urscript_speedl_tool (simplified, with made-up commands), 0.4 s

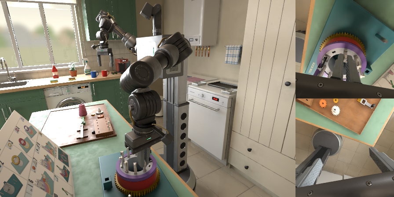R -322 136 1295, 0 100 0, -87 0 50, 110. L -28 366 464, -6 99 9, -79 1 -61, 8. Base. Camera 482, -1 31 95, 100 4 0

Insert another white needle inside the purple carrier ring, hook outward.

right: speedl(in_tool([0.000, 0.000, 0.000, 0.00, 0.00, 0.00]), a=5)
right: rq_move(0)
left: speedl(in_tool([0.000, 0.000, 0.000, 0.00, 0.00, 0.00]), a=5)
left: rq_move(202)
set_base([0.000, 0.000, 0.000])
